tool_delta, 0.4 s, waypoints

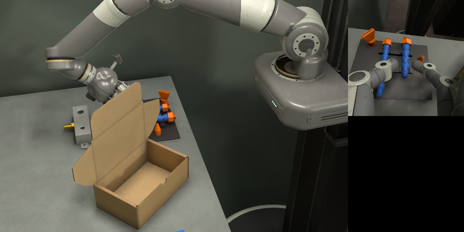R -127 951 1340, 76 64 9, 20 -10 -97, 26, tips 0 -28 176, 30 119 162, 0 21 178, -30 119 162. Base. Camera 1040, -1 60 80, 100 2 0

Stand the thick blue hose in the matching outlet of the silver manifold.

R490499509500500500487t500504500i500504497m500501500r500504497 B500500500
